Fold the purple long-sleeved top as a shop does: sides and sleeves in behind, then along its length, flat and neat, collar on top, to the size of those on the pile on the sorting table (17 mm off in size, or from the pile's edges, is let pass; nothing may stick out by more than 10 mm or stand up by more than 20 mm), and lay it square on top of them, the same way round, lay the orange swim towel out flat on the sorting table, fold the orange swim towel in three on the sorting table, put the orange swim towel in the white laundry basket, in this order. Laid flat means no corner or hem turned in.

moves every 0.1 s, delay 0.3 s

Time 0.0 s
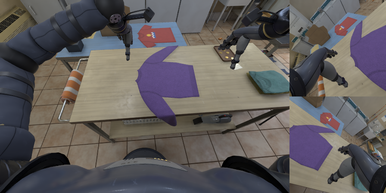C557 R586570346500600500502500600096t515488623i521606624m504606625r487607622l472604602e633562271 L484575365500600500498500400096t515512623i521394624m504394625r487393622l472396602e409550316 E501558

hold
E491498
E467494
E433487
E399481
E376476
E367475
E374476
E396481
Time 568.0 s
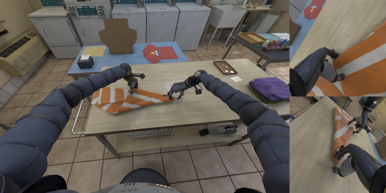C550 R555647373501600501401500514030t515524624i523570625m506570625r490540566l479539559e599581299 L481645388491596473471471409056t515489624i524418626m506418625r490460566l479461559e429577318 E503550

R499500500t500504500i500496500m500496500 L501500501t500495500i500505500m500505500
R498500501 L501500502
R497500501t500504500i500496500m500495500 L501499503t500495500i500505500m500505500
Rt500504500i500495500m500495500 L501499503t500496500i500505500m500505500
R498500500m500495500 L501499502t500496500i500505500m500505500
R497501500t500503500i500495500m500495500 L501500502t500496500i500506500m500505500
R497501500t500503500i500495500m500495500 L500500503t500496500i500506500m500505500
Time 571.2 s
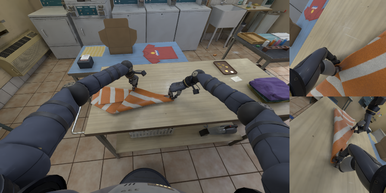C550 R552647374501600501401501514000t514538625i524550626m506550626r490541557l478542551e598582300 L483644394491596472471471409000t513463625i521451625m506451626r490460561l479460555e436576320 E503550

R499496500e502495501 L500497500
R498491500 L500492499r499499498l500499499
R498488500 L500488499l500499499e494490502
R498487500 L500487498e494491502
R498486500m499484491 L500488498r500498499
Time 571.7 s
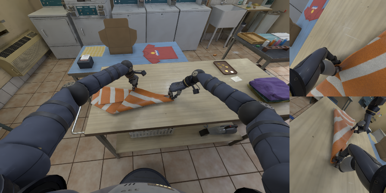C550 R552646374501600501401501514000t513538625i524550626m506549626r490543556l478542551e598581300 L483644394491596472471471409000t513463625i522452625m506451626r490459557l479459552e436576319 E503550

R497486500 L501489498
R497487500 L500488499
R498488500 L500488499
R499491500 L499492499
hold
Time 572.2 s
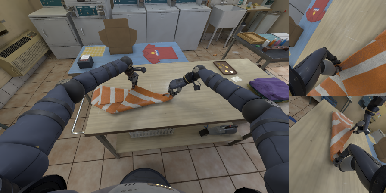C550 R551639374501600501401501514000t513542624i522543623m506550626r490543556l478542551e600578300 L483637393491596473471471409000t513463625i522452625m506451626r490457556l478458551e433572320 E503550

hold
hold
L501500500
R500499500500501501500 L500498499
R500495502499503501500 L497493497502499499500
R501491504498507501500 L495488495504498498500
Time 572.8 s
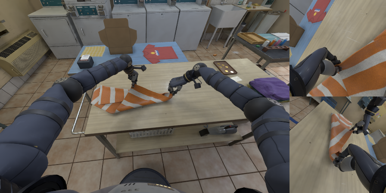C550 R550636374501600501401501514000t513542624i522543623m506550626r490543556l478542551e601576300 L483635393491596472471471409000t513463625i522452625m506451626r490457556l478458551e432571320 E503550

R500486505497510501500 L492483492505498497500
R501484504497512502500 L491480490505498497500
R501483504497513502500 L491478490506497497500
R501483504496513502500 L493478490506497496500
R502482504496513502500 L493478490506497496500e475491492
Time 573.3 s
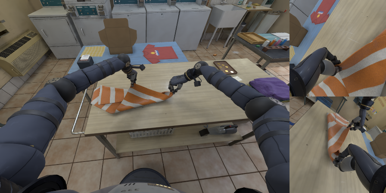C550 R550633375499600498403499523000t513542624i522543623m506550626r490543556l478542551e601575300 L481630391494597477472476407000t513463625i522452625m506451626r490457556l478458551e424570319 E503550

R501482503497513502500 L492479491505497496500
R501482502497513502500e509488498 L492479491505497496500
R501482502496513502500 L494479490506497497500
R501481501496514502500 L494478490506497497500
R501481501497513502500 L495478491505498497500
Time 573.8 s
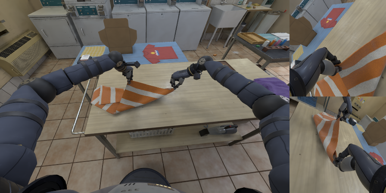C550 R551624377494600492411498546000t513542624i522543623m506550626r490543556l478542551e605572299 L477619386502599488476489404000t513463625i522452625m506451626r490457556l478458551e410566314 E503550

R501481501497513502500 L495478492504499498500
R500480500497513503500 L496478492503499499500
R501480500497513503500 L496478492502499499500
R501480499497513503500 L496478492502500499500
R500480498498513504500 L496478492
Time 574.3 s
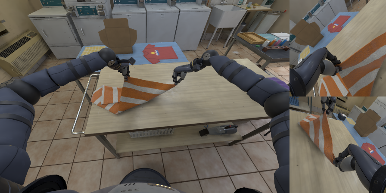C550 R551614378488599488425499566000t513542624i522543623m506550626r490543556l478542551e609566298 L474607382507600498480500402000t513463625i522452625m506451626r490457556l478458551e401564310 E503550

R500480496500513505500 L497477492501500500500e495488498
R500479494500512505500 L497477492502500500500e494488497
R500479493500512505500 L497477492e493489496
R499479492500513505500 L497477492502500500500
R499478491500513505500 L497477493
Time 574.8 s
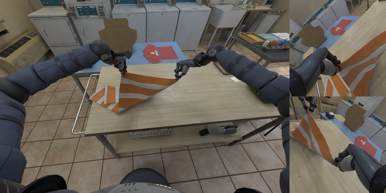C550 R551603377478597488443497582000t513542624i522543623m506550626r490543556l478542551e615562294 L473595378509600502480503402000t513463625i522452625m506451626r490457556l478458551e397559307 E503550

R499477490499513505500e511488489 L498478492501500500500
R499478490499513505500e510486490 L499477492502500500500
R499477489500512505500 L499477492502500500500
R499476489500512505500 L499477492502500500500
R499475490500513505500 L499477492503500500500
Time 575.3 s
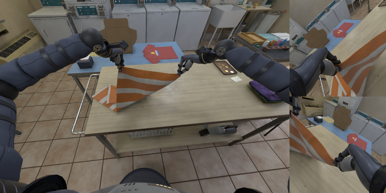C550 R550593373468595494462493592000t512542624i522543623m506550626r490543556l478542551e621557288 L471585374509600505481506402000t513463625i522452625m506451626r490457556l478458551e394554306 E503550

R499476490500511504500t506527487 L499477492503500500500
R499474490501505502500 L498478492502500500500e497487497
R500473490502501500500 L499477492502500500500
R500471489503500500500 L499478491503500500500
R500471489504500500500 L500478491503500500500
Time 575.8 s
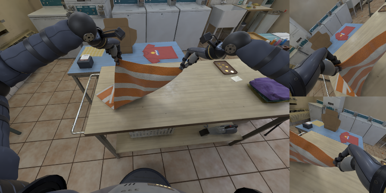C550 R549578368459591504487490599000t512543624i522543623m506550626r490543556l478542551e625551282 L470571370509599510481512403000t513463625i522452625m506451626r490457556l478458551e392549305 E503550

R500470489504500500500 L500477492503500500500
R499469488503500500500 L500477492503500500500
R499468488503500499500 L500478491
R500470489504500499500 L499479492502500500500
R500477491 L499484494502501500500
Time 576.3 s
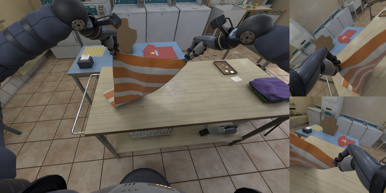C550 R549563362458590510488484598000t512543624i522543623m506550626r490543556l478542551e627547279 L470559366509598515481517403000t513463625i522452625m506451626r490457556l478458551e391544303 E503550

R500485494501500500500 L500489496
hold
L500499500
hold
hold
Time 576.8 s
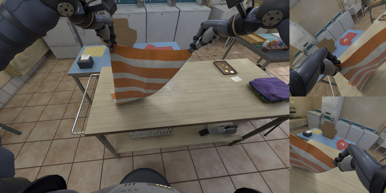C550 R549550358459590514489480597000t512543624i522543623m506550626r490543556l478542551e628542278 L470550362509598519480520404000t513463625i522452625m506451626r490457556l478458551e391541303 E503550

hold
hold
R500499500
R500496500e501494498 L500496500e499495499
R500490500e501488498 L500491500e499489499
